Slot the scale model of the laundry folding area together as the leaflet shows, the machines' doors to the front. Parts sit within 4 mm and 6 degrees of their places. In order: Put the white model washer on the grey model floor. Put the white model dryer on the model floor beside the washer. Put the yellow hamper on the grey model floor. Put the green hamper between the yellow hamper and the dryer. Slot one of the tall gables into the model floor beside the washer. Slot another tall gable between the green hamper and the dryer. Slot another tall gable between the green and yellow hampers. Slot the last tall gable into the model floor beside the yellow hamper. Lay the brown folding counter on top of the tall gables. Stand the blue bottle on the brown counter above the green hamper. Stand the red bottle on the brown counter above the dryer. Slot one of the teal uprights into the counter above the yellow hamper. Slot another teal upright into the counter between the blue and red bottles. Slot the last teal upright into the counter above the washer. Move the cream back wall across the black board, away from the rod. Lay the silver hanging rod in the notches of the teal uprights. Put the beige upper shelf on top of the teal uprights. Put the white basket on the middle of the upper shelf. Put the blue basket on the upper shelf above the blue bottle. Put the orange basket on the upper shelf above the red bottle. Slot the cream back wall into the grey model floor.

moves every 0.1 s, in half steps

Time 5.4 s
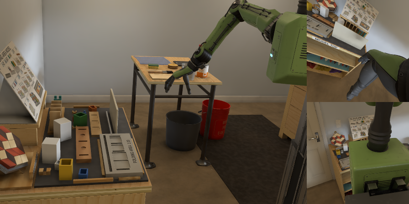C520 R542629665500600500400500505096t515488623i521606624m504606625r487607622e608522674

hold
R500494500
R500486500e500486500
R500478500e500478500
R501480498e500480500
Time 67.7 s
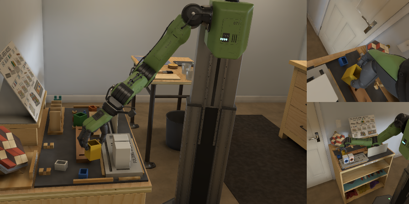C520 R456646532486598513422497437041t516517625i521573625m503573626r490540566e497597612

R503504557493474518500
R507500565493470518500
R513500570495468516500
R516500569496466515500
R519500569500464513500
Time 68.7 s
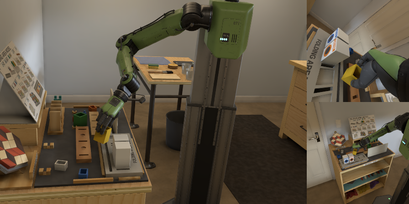C520 R462644564464593496474486404041t516517625i521573625m503573626r490540566e474574655

R524498550517466501500
R525498546520468501500
R525498543521468499500
R526502538522470498500
R525504533524470499500
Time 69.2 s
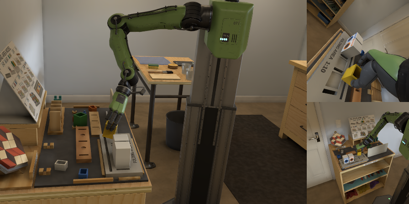C520 R468644574464593501500501400041t516517625i521573625m503573626r490540566e463550650

R526508528524470496500
R522518523519472489500
R518524519511476483500
R510522513504482483500
R504512508500490487500
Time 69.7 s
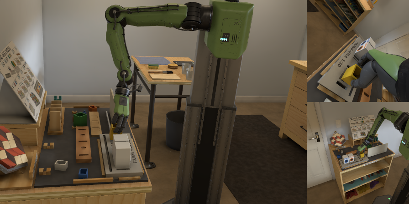C520 R473649580473596505524512404041t516517625i521573625m503573626r490540566e461540640

R500506503499496492500
hold
hold
hold
R500500500497502500500
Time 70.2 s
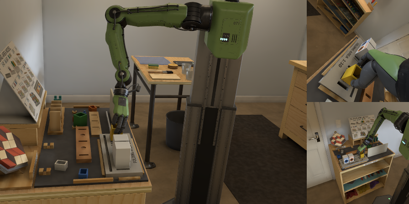C520 R473649580475597505525511404041t516517625i521573625m503573626r490540566e461541641

R498500499
R497502500497502497500
R497504500497500497500
R499506502496500499500
R500506503496500499500
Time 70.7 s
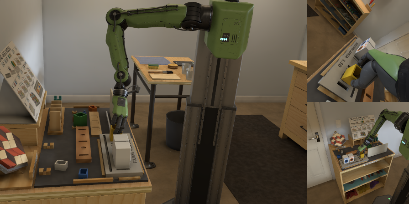C520 R473650580476597502525508403041t516517625i521573625m503573626r490540566e461543645

R503504503496500499500
R506502499497500497500
R505500497497500497500
R505500497
R503502500497500500500
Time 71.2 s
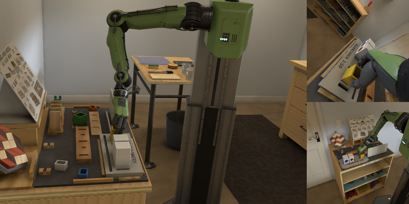C520 R474651580478598499525505403041t516517625i521573625m503572626r490540566e462546648

R500504500497500497500
R496504502498500496500
R493504502499500494500
hold
hold
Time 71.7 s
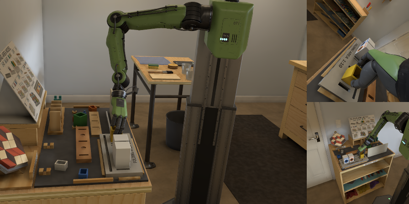C520 R473652580481598498525503403041t516517625i521572625m503572626r490540566e462547649

hold
Rt500504500i500501500m501501500
Rt500501500m500501500
Rt500499500
Rt500497500i500501500m499501500
Rt500496500i500503500m499503500
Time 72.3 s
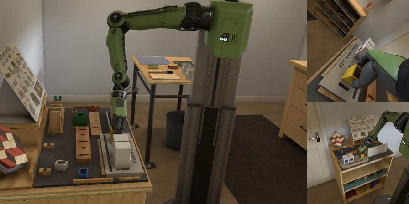C520 R473652580481598498525503403044t516514625i521574625m503574626r490540566e462547649

Rt500496500i500504500m500504500
Rt500495500i501507500m501509500
Rt500498499i502506500m503507499
Ri502504500
Rt499501500i502502500
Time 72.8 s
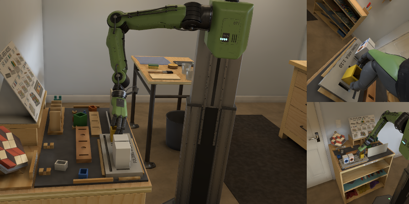C520 R473652580481598498525503403057t515511624i523582625m506583625r490540566e462547649

Rm501500500
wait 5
R503498500
hold
hold
R500500500
hold
R500496500
R500482500e498480499
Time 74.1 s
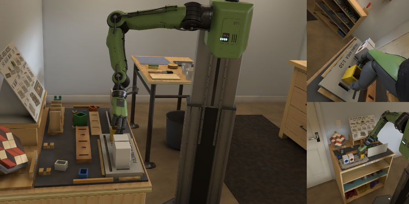C520 R473651580481598498525503403056t515511625i524583625m506583625r490540566e462547649

R500464500e498462496
R502450501e498448493
R502446501e498446493
R500452503e502454501
R500466503e502468507
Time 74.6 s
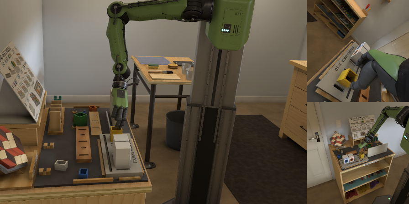C520 R473640580481598499525503403056t515511625i524583625m506583625r490540566e462536649

hold
R500498500
hold
hold
hold
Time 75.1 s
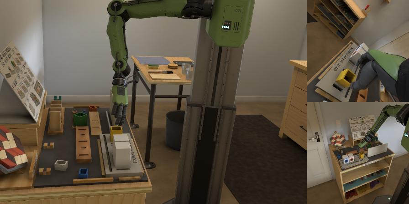C520 R473639580481598498525503403056t515511625i524583625m506583625r490540566e462534649

B500500499
B500500493
B500500487
B500500487
B497500499
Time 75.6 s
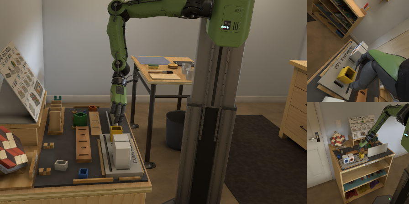C520 R471638583481598499522503403056t515511625i524583625m506583625r490540566e462534652

B490500518
B482499537
R503496500 B478499546
R503496503 B480499540
B489500523
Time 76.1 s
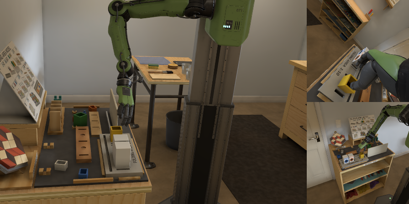C520 R480638579481598497533503406056t515511625i524583625m506583625r490540566e463534647

hold
R498504496
hold
hold
hold
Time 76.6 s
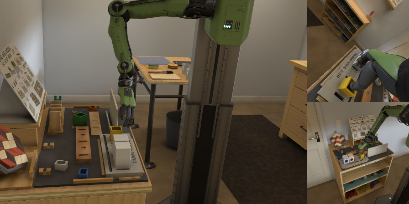C520 R481639578481598497534503406056t515511625i524583625m506583625r490540566e464534646

R500498503
hold
hold
hold
hold
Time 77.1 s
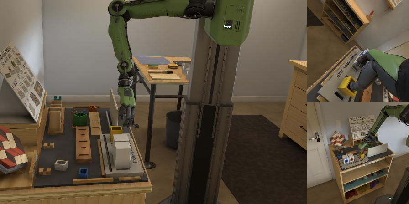C520 R481639578481598496534503406056t515511625i524583625m506583625r490540566e464534646

R476506504501508493500t500496500i500504500m500503500
R448514507503516484500
R423518513502522478500m500503500
R414516518502526476500
R411512528503530474500
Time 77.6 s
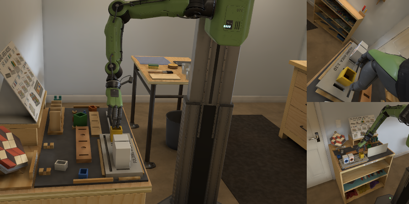C520 R468642580494600499521501402064t515508625i524586625m506586625r490540566e464535647

R413506538503530474500
R416506548502530476500
R419506553502532478500
R421506560501532480500
R427504565499532482500
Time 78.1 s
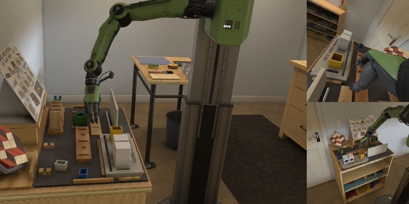C520 R447643593516599499493501400064t515507625i524586625m506586625r490540566e465539652

R431504570497534482500
R437504572498536483500
R441506576497536485500
R443506577496536486500
R449510577496536489500
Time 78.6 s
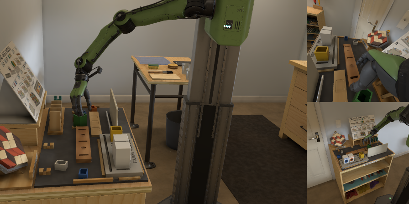C520 R431644611529595489463501407064t515507625i524586625m506586625r490540566e469547660

R457514573496534492500
R473520553497526497500
R486522527497516503500
R495514509500508503500
hold
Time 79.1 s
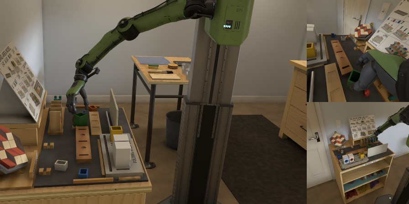C520 R424648622529594481445500416064t515507625i524586625m506586625r490540566e473555663

R501500498500500500500
hold
R500500500
R500500500
R500510500e500510500
R500526500e500526500
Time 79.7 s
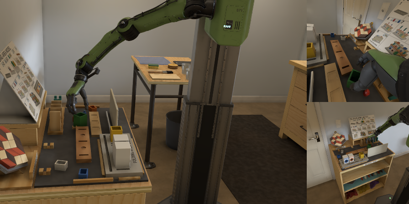C520 R424649622528594481445500416064t515507625i524586625m506586625r490540566e473556663

R500540500e500540500
R500542500e500542500
R500532500e500532500
R500516500
R500502500
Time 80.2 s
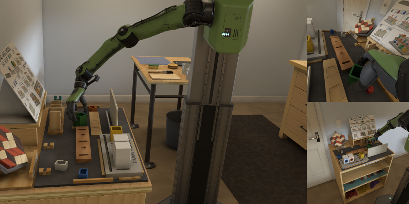C520 R424657622529594481445500416064t515507625i524586625m506586625r490540566e473564663

hold
hold
hold
Rt501507500i497492500m498493500
Rt502510500i497490500m498490500
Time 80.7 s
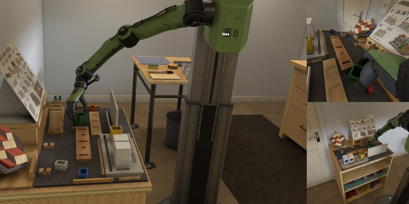C520 R424657622528594481445500417056t515511625i522582625m505582625r490540566e473564663

hold
Rt501504500
Ri500499500
Rt500502499i501498500
Rt500504499m500498500
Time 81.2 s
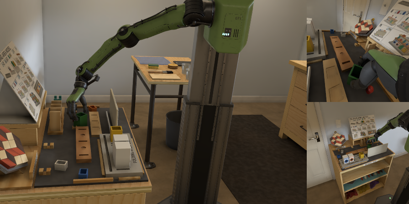C520 R424657622528594481445500417046t516516624i521577625m504577625r490540566e473564663

Ri501497500
Rt500505499i500497500m499497500
Rt500505499
Rt499506499i499497499
Rt499506500m500497499
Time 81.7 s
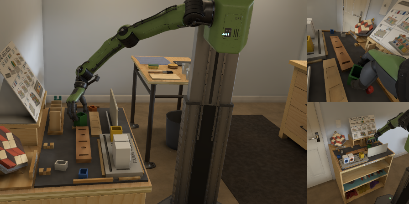C520 R424657622528594481445500417044t516517624i521576625m503576626r490540566e473564663

Ri499497499m501497498
hold
hold
hold
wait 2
R500492500e500492500
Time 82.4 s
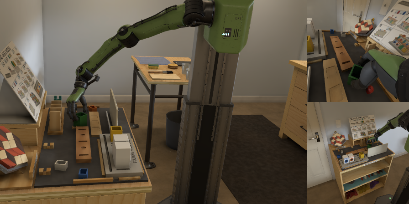C520 R424657622528594481445500417044t516516624i520576625m504576624r490540566e473564663

R500478500e500478500
R500464500e500466500
R503466500e500466500
R503478500e500478500
hold
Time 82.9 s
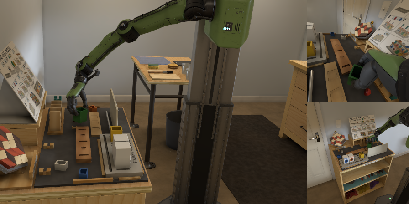C520 R424651622528594481445500416044t516516624i520576625m504576624r490540566e473557663

hold
hold
R500496500
R500486500e500486500
R502480501e500480500
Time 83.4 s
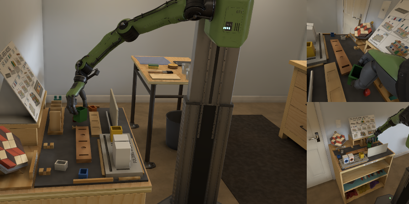C520 R424649622529594481445500416044t516516624i520576625m504576624r490540566e473557663

R503484500
hold
R500500500
hold
hold
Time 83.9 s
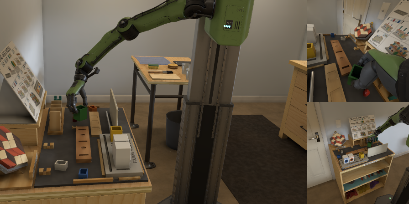C520 R424648622529594481445500416044t516516624i520576625m504576624r490540566e473555663

R500470497501494493500
R500444487501490486500
R504448457504494485500
R515470424504502488500
R521488404503508493500
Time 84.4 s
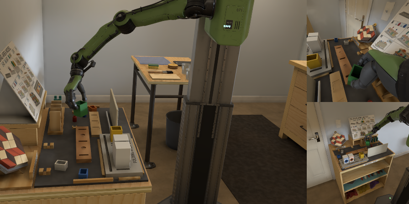C520 R426639612539591484448507415044t516516624i520576625m504576624r490540566e469547659

R526496400500512497500
R532500400500514500500
R535500402499518502500
R541500405497520503500
R548500408496522505500
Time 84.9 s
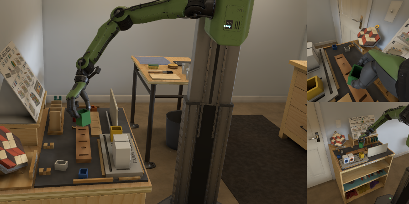C520 R434639589537591479438507422044t516516624i520576625m504576624r490540566e466542653

R556500414497524507500
R561498424495526506500
R565496435495528506500
R568494447495530506500
R571492460493530505500
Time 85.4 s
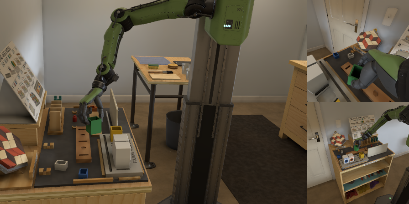C520 R451638569524591467419500441044t516516624i520576625m504576624r490540566e466543652

R573492469495532503500
R576490479496534502500
R577488487497534500500
R577490493498534499500
R572500496501534496500
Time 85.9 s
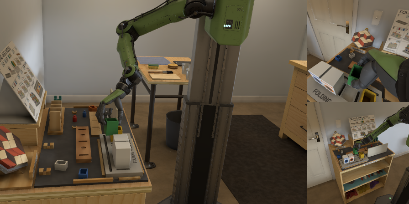C520 R468636564513590459406498465044t516516624i520576625m504576624r490540566e473558657

R550538499503526490500
R526574500504514488500
R509574502505504491500
R502546501
R499520502501500498500
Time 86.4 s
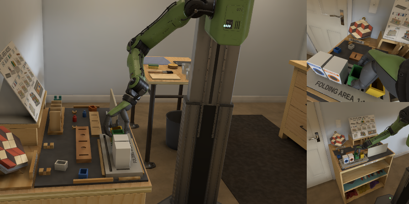C520 R475648564515591461403506477044t516516624i520576625m504576624r490540566e487576658

hold
hold
hold
R500504500
R502508501
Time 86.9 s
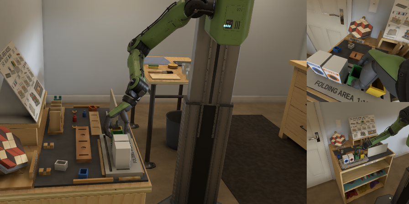C520 R475650564515591461403506477044t516516624i520576625m504576624r490540566e488577658

R503508500501500498500
R501506498
R499504502
R495502503500500500500
R493500505
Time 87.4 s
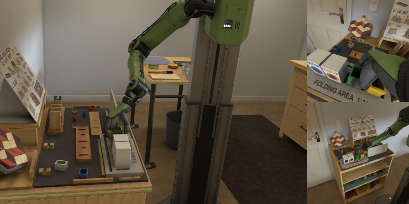C520 R475651565515591461403507477044t516516624i520576625m504576624r490540566e488577658

R495500503
R499502502502500501500
R500504500503500503500
R503504497506500502500
R505504494506500502500
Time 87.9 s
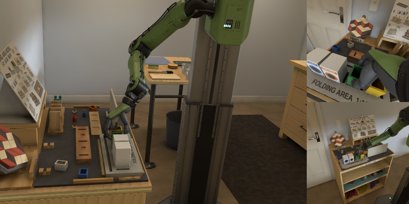C520 R475652565514592463403506477044t516516625i520576625m504576624r490540566e489578657

hold
hold
hold
Rt499501500i500500501m500500501
Rt500501500i501500500
Rt500499500i500501500m500501500
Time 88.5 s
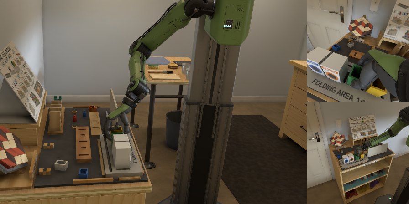C520 R475652564514592464403506477046t515516625i521577625m504577625r490540566e490579657

Rt500498500i500502499m500502499
Rt500497500i499503500m500503499
Rt500496500i499504500m500504500
Rt500495500i501505501m501505501
Ri503504500
